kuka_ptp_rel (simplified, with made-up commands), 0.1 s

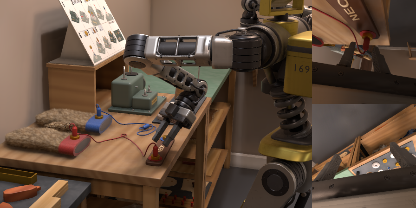R joints -18 91 32 128 -80 101 -140, 301 -355 1042, 0 0 -100, 0 100 0, 110. L joints 88 18 -125 118 -109 105 3, 321 201 865, 17 69 -70, -97 23 -1, 38. Torso joints 432. Base. Camera -531 1481 1453, 54 -79 -29, -82 -57 2

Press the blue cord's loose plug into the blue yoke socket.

R: PTP_REL {A1 0.01, A2 -0.10, A3 0.01, A4 -0.03, A5 -0.04, A6 0.07, A7 -0.06}
L: PTP_REL {A1 0.76, A2 1.65, A3 3.16, A4 -1.34, A5 0.89, A6 -3.36, A7 -2.85}
